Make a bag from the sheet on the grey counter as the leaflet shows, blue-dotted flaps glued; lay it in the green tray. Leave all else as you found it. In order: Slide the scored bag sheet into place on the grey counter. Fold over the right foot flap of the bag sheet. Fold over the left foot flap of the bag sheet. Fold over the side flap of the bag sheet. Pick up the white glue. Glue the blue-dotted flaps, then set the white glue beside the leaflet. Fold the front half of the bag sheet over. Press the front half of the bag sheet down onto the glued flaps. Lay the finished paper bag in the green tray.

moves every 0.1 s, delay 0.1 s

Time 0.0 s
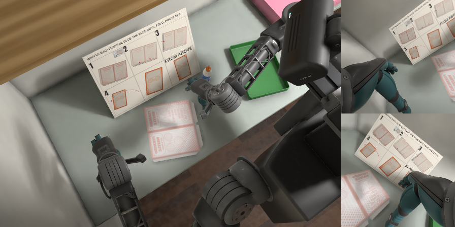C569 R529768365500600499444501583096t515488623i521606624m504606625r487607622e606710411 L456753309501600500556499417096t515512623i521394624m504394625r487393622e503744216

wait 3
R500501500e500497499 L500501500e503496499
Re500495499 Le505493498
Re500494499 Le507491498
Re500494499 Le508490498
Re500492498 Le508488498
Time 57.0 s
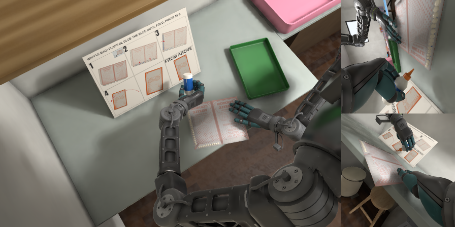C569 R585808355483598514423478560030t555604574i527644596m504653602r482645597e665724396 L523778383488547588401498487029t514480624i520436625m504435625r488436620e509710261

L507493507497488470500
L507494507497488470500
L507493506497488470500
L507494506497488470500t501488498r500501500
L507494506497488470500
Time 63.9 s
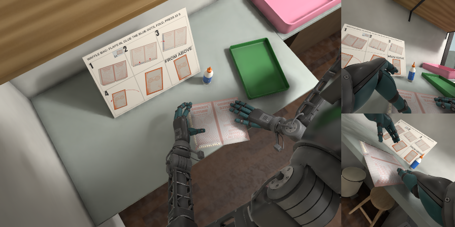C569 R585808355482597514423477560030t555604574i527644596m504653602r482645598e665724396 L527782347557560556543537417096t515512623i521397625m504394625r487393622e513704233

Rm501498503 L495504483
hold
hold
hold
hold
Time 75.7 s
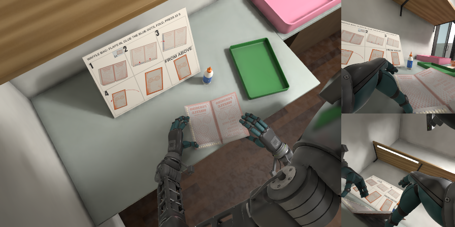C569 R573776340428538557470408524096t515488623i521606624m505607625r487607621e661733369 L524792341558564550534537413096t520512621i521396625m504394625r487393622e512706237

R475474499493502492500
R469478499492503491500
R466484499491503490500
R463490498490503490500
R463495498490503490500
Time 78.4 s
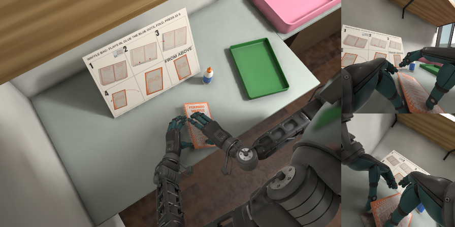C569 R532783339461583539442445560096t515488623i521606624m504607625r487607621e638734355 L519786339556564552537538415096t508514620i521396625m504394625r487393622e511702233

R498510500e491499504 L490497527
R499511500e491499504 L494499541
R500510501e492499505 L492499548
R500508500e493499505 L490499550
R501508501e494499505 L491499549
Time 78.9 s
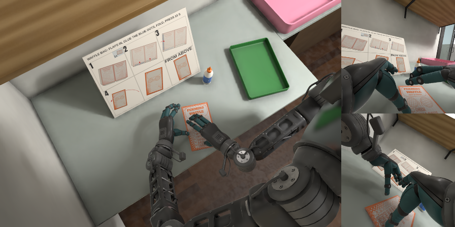C569 R531787338461583539442445560096t514488623i521606624m504607625r487607621e633733358 L514785356556564553536538415096t515512623i521396625m504394625r487393622e508706248

R501509501e494500505 L492499544
R501509502t503498500e494500505 L495500536
L505505523
Rt505497499 L515511511
Rt506497499 L517514503
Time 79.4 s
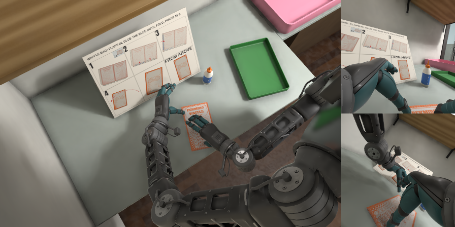C569 R530787338462584538441446561096t512489623i521606624m504607625r487607621e632733359 L512786374556564552536538415096t515512623i521396625m504394625r487393622e509710262

L512512502
Rt506496499 L506509501
Rt507496499 L502507500
Rt507496499 L500506499
Rt508495499
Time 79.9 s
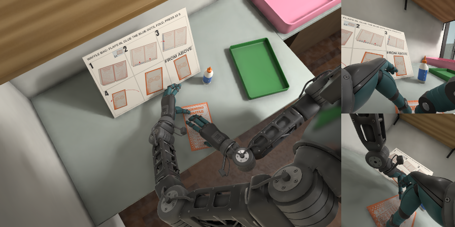C569 R530787338462585537441447561096t513489623i521606624m504607625r487607621e632733360 L516790375556564553537538415096t518512623i521396625m504394625r487393622e511713264

Lt496500500
Rt509495499 L503504499t495500500
Rt509495498 Lt494500499
Rt510495498 Lt493500499
Rt511495498 Lt492499499
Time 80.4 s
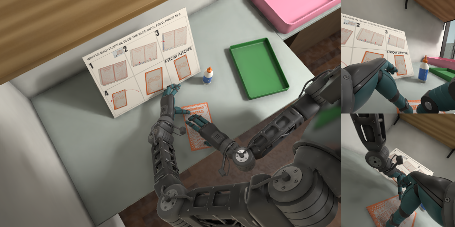C569 R530788338462585538441447560096t514489623i521606624m504607625r487607621e632733360 L516791375556564552537537415096t519513623i521396625m504394625r487393622e511712264

R502508501t509496498 Lt492499500
Rt510496498 Lt495499500
Rt505496498 Lt491498500
hold
Rt504495498
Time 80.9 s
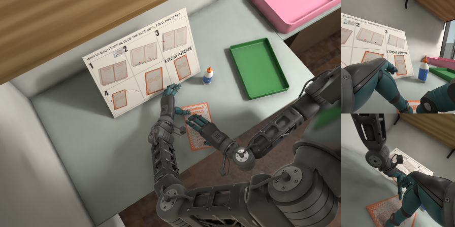C569 R530788338462585538441447560096t514489622i521606624m504607625r487607621e632733360 L516791375556564552537537414096t518513623i521396625m504394625r487393622e511712264

Rt503495498 Lt490498500
Rt500496498
Rt503496498 Lt489498499
Rt505495499 Lt489498499
Rt501495499 Lt488498499
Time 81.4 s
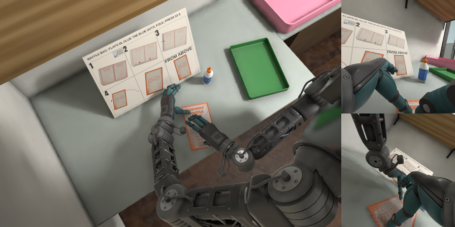C569 R530788338462584538441446561096t512490622i521606624m504607625r487607621e632733359 L516790375557564552537536414096t518512623i521396625m504394625r487393622e511712264

R503507502502500501500t501496499 Lt490498499
Rt505495498 Lt488498499
Lt491499499
Lt493499500
Lt490498499
Lt494499499
Rt504494498 Lt494499499
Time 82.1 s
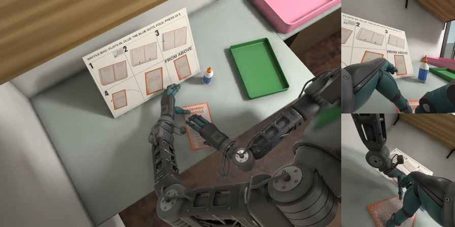C569 R530788338462584538441446560096t514490622i521606624m504607625r487607621e632733360 L516790376557564552537536414096t518512623i521396625m504394625r487393622e511712264

Lt492499499
Lt494500499
hold
hold
Rt504493498 Lt494499500
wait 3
Rt502493497
Rt504493497
Rt503493498
Rt500493498
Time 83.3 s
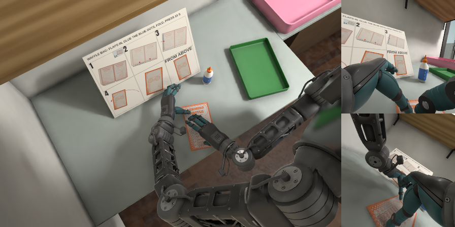C569 R530788338462584538441446560096t514489622i521606624m504607625r487607621e632733360 L516791375556564552537537415096t519512623i521396625m504394625r487393622e511713264

Rt504493498
Rt500493497
Rt503493497 Lt493499499
hold
Rt505492498
Rt504492497
Rt504492497
Rt502493497
Rt503492497
Rt499493497
Rt504492497
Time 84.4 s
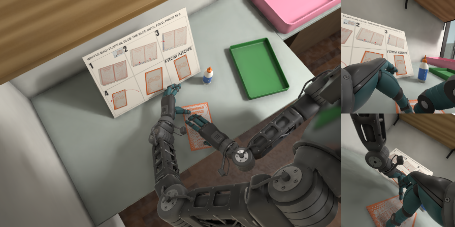C569 R530788338462584538441446560096t513489622i521606624m504607625r487607621e632733360 L516791376556564552537537415096t519512622i521396625m504394625r487393622e511713264

Rt503492497
Rt503492498
Lt493498500
hold
Rt502492497
Rt504492497
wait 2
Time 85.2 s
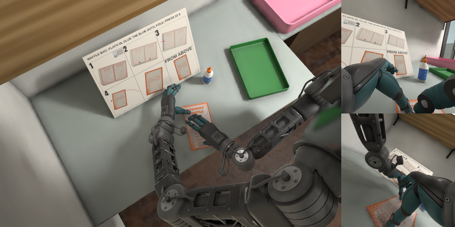C569 R530788339462584538441446560096t514488623i521606624m504607625r487607621e632733360 L516791375556564552537537415096t519511622i521396625m504394625r487393622e511713264

Rt502492497 Lt494497500
Rt503492497
Rt502492497
Rt503492497
Rt502492497
Rt503492497 Lt493497500
Lt493496500
Rt504491497 L501503499
Rt503491497
Rt504491497
Rt503491497
Rt506491497
Rt503491496
hold
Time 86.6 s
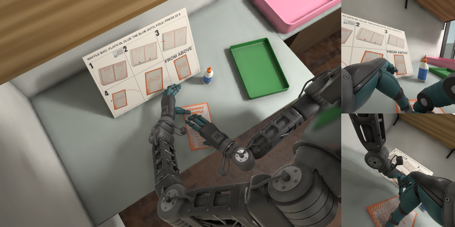C569 R530787339462584538441446560096t514488623i521606624m504607625r487607621e632733360 L516791375556564552537537415096t519511622i521396625m504394625r487393622e511713264

hold
hold
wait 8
Rt503492496
Rt503492497
Rt503492497
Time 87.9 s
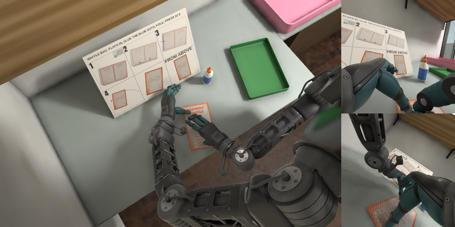C569 R530788339462584538441446560096t515488622i521606624m504607625r487607621e632733360 L516791375556564552537537415096t519511622i521396625m504394625r487393622e511713264

Rt503493497
hold
Rt503494497
hold
Rt503494497
hold
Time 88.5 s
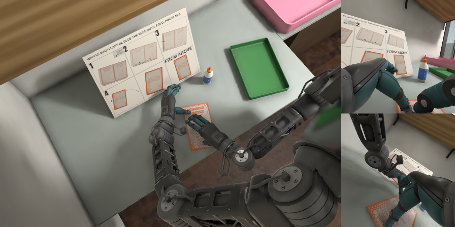C569 R530788339462584538441446560096t516490622i521606624m504607625r487607621e632733360 L516791375556564552537537415096t519511622i521396625m504394625r487393622e511713264

hold
Rt502493498
hold
hold
hold
hold
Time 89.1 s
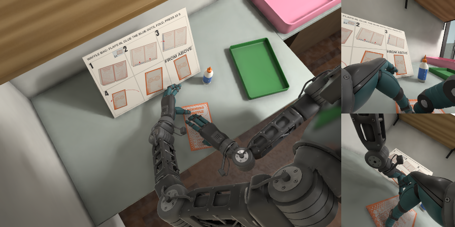C569 R530788339461584538441446560096t516490623i521606624m504607625r487607621e632733360 L516791375556564552537537415096t519511622i521396625m504394625r487393622e511713264

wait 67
R506503500t501505500i500495501m500494500r500493500 L501505499
R509499500t500513501i500488501m500488500r500487500 L501507499
R515494500t498512501i500486500m499488500r500487500
R521489500i500488500m499488500r500487500
R530489500t499514501i500488500m500488500r500487500 Lt492498500
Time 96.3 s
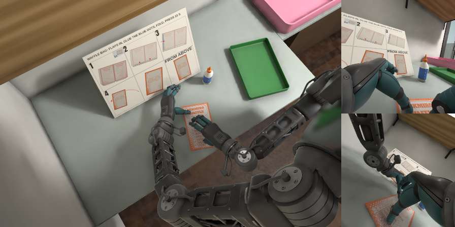C569 R534786339461584539442445560077t515501624i521592625m504594625r488593621e637734362 L516791375557564552537536414096t521510622i521396625m504394625r487393622e511713264

R536488498501499501500t500505499i500487500m500488500r500487500
R543493490504497505500t500500498i500489500m500488500r500494500 L508505499
R549499481508494509500t500506499i500495500m500495500r500495500e528499509 L515505498
R552504472510491512500t500508499i500498500m500495500r500496500e524498506 L524506495t492498500
R551507471511490513500i500495500e519498501 L529506494
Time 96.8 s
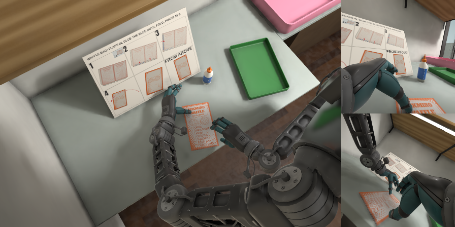C569 R554782334452577542443436552051t515512625i521577625m504579625r488579621e651734367 L518791375556564552537537414096t520507623i521396625m504394625r487393622e512713263

R549514471511489513500i500499500m500498500e513499495 L532506493t493502499
R543521474511489513500t501509499i500495499m500497499 L532506493t493504498
R528530483509491511500t500501500i500502500m501500500 L532506493t493506498
R512534492507494508500m500501500 L531506492
R502524499503497504500 L527507493t494508498
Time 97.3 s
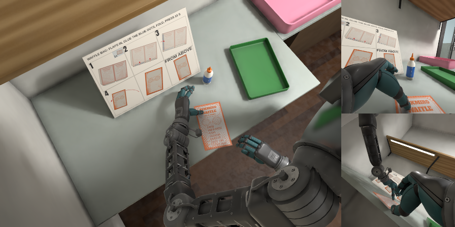C569 R574791323429556543453417530040t515520624i521574625m504576625r488577621e652734360 L533791373556564552537537415093t519503624i521396625m504394625r487393622e517717257

R501510500501499501500 L520506494t495508497
L514502496t497509497
L508497497t493509497
L503491498
L499485499
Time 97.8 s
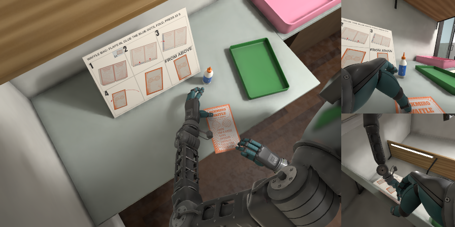C569 R574796323427553543454415527044t515518624i521576625m504577625r488577621e651734358 L540791372556564552536537415096t518509623i521396625m504394625r487393622e519718254

L491477498t499501500
L482470497t501500501
R499500500 L471466495
L465465494
L465469493t498499500
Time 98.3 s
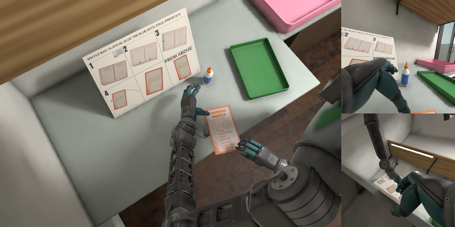C569 R574795323427553543454415527044t515518624i521576625m504577625r488577621e651734358 L533778370556564553537538415096t514512622i521396625m504394625r487393622e512711249

L471474494t499500500
L483485497t500500501
Lt503501500
hold
hold
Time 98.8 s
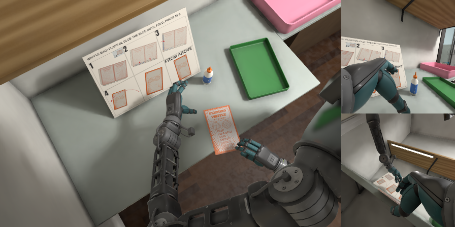C569 R574795323427553543454415527044t515518624i521576625m504577625r488577621e651734358 L521768368556564553537538415096t514513623i521396625m504394625r487393622e504701246

hold
L500500500
hold
R499500501
hold
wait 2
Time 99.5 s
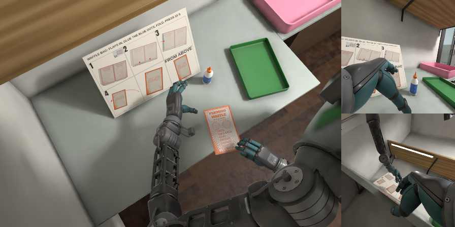C569 R574795323427553543454415527044t515518624i521576625m504577625r488577621e651734359 L521768368556564553537538415096t515513623i521396625m504394625r487393622e504701246

R495500504500499500500t500504500i500495500m500495500r500495500
R489500508500498500500
R486500511500498500500i500495500r500495500
R486500510500498500500t500503500i500495500m500495500r500496500
R487500510500498500500t500503500i500495500r500496500
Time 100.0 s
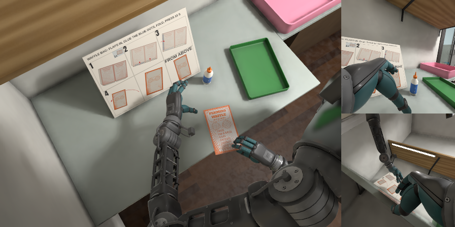C569 R569796326426553541453415526034t515522624i521570625m504571625r488570621e649734362 L521768368556564553537538415096t515513623i521396625m504394625r487393622e504701246

R487500510500498500500t500503500i500495500m500496500r500496500
R492499506t500503500i500495500m500495500r500496500
R497498502t500503500i500495500r500496500
R500497500t500504500i500495500m500495500r500496500
R500497500i500495500m500495500r500496500
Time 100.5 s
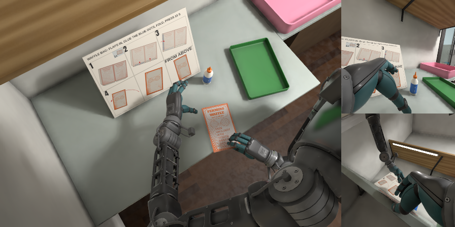C569 R565795329425553540453415525023t515526624i521562625m504564625r488565621e648734365 L521768368556564553537538415096t515513623i521396625m504394625r487393622e504701246

R500496500t500504500i500495500m500495500r500496500
R500494500t500504500i500495500m500495500r500496500
R500492501t500504500i500495500m500495500r500496500
R499490500t500504500i500494500m500495500r500496500
R499488500t499504500i500495500m500495500r500496500
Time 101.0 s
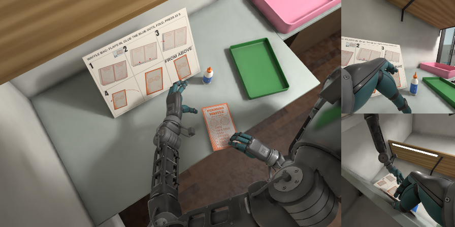C569 R565792329426553540453416525009t516532624i521555626m504557625r488558621e649734367 L521768368556564553537538415096t515513623i521396625m504394625r487393622e504701246

R499485501t499504500m500495500r500496500
R499482501t500504500m500496500r500495500
R498480501t501503499i500496498m500499499r500492500
R497479501t501512496i499491497m500498498
R497478502t502519493i499487495m500496497
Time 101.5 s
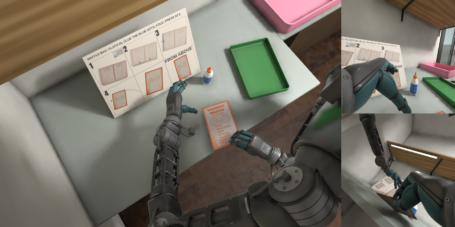C569 R564782329426554540453416526000t515535624i521550625m504551625r487549622e652733372 L521768368556564553537538415096t515513623i521396625m504394625r487393622e504701246

R496479502t502521491i498486494m500495497r501497498
R496481502t502522492i498485494m501495498r501496498e500499511
R497488502
R499495501t503521492i502484493r500499499
Rr500499499
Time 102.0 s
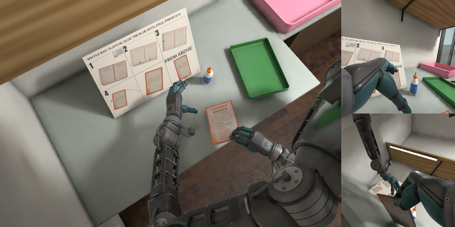C569 R562775330426554540453416525000t515538624i519550626m505550624r488548621e653733376 L521768368556564553537538415096t515513623i521396625m504394625r487393622e504701246

hold
R500498500
R500486500
R501472500
R501459501
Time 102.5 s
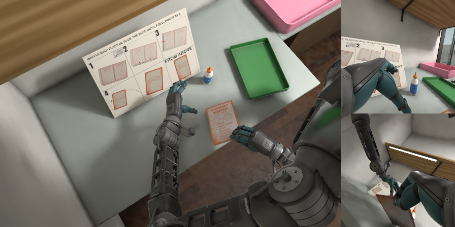C569 R563769330426554540453416525000t515538624i519550625m505550624r487548621e654732378 L521768368556564553537538415096t515513623i521396625m504394625r487393622e504701246

R505454504
R518462516500499500500
R533474529500498500500e527482538
R544487538500497501500e532475545
R547496541500497501500e535470544
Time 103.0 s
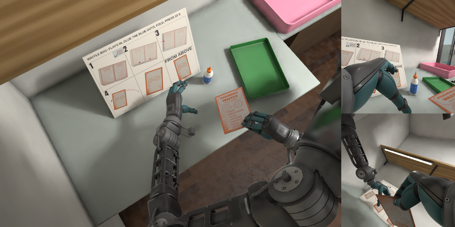C569 R574752340425554538452416525000t515538624i519550625m505550624r487548621e666725394 L521768368556564553537538415096t515513623i521396625m504394625r487393622e504701246

R549501542e536465540
R548501543501498500500e534461537
R544500547501497501500e531457536
R539501551e528454533
R530501555500498500500e523453529
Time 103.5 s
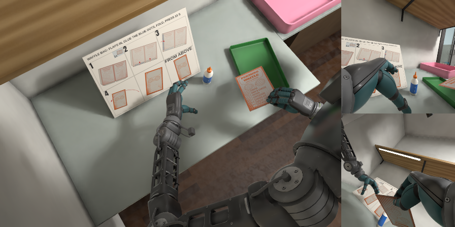C569 R597753364423553534451415522000t515538624i519550625m505550624r487548621e682704414 L522768368556564553537538415096t515513623i521396625m504394625r487393622e504701246

R522502558
R514503562500499500500
R509504562500499500500
R506503557500499500500
R505503546500499500500
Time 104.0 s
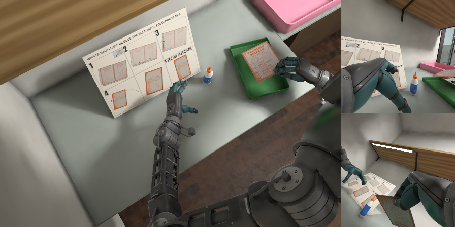C569 R603754395422554532450416521000t515538624i519550625m505550624r487548621e690683423 L521768368556564553537538415096t515513623i521396625m504394625r487393622e504701246

R503501527
hold
R499500500
hold
R500500500
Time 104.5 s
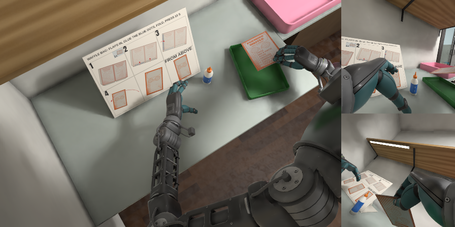C569 R604754401422554531450416521000t515538624i519550625m505550624r487548621e691680424 L521768368556564553537538415096t515513623i521396625m504394625r487393622e504701246

hold
R500507499500501500500
R500519497500502500500
R499527495500503500500
R500528497
R500526499
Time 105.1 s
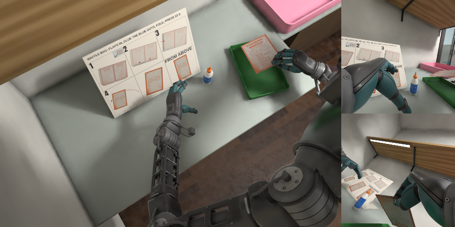C569 R604762400422554534451416522000t515538624i519550625m505550624r487548621e687688422 L521768368556564553537538415096t516513623i521396625m504394625r487393622e504701246

R500523501
R499520500e490515497
R500517500500500500500t501520492m500495498r500499500e491512498
R500513500
R500511500
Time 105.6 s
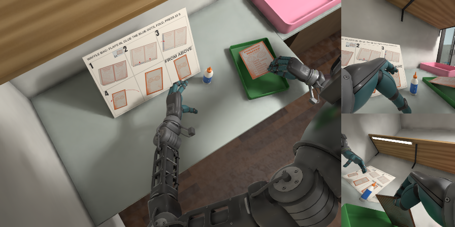C569 R604772400422553534451415522000t515538624i519550625m505550624r487549621e683694421 L521768368556564553537538415096t515513623i521396625m504394625r487393622e504701246

R500508500
hold
hold
hold
R501501500499500498500t501511497i500492497m500498499
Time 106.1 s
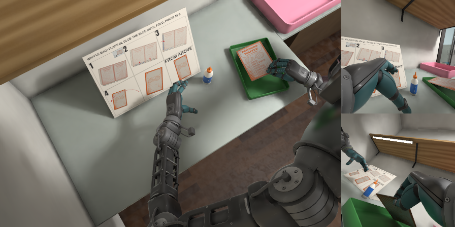C569 R604776400422553534451415522000t515537624i519550625m504550624r487549622e682697420 L521768368556564553537538415096t515513623i521396625m504394625r487393622e504701246

R502502499498500496500t501500500i500499500m500499500r500499500
R501505500497500494500t500498500i500502500m500502500r500502500
R500508500497500492500t500497500i499505501m500505500r500504500
R499510500496500490500t500491500i499516501m500516502r500512500
R498511500495500489500t500478500i500526499m500524501r499522500
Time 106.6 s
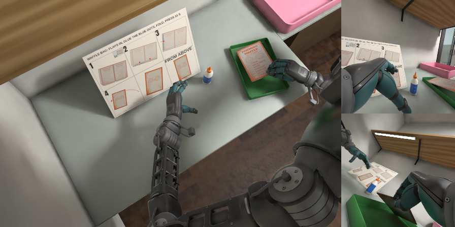C569 R604778400427560532445420525003t515534624i519552626m504552624r487550622e683695421 L521768368556564553537538415096t515513623i521396625m504394625r487393622e504701246

R498512501494500489500t500484500i501520499m500518500r500519500
R499513500495500489500t500492500i502511499m500511499r501511500
R501513498495500489500r501508500
R502512496495500489500
R504510495495500489500
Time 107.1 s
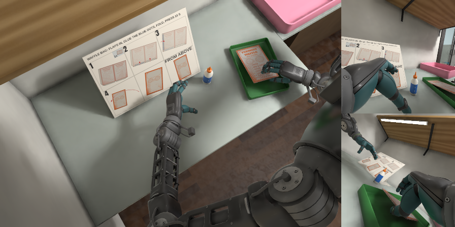C569 R605785399442577525429437531044t515517625i521576625m504576625r488575622e684692422 L521768368556564553537538415096t516513623i521396625m504394625r487393622e504701246

R505508494495500489500
R506505493495500490500
R506503491496499492500
R506500491497499494500
R506497493498500495500
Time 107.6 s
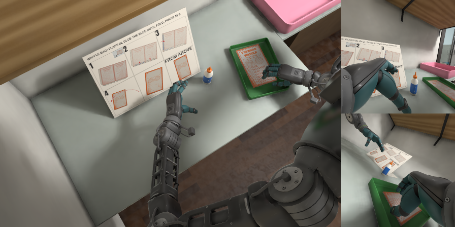C569 R608789395456588519420452535044t515517625i521577625m504576625r488577622e686689423 L521768368556564553537538415096t515513623i521396625m504394625r487393622e504701246

R504490495
R503483497
R504476497
R507471495
R514464493
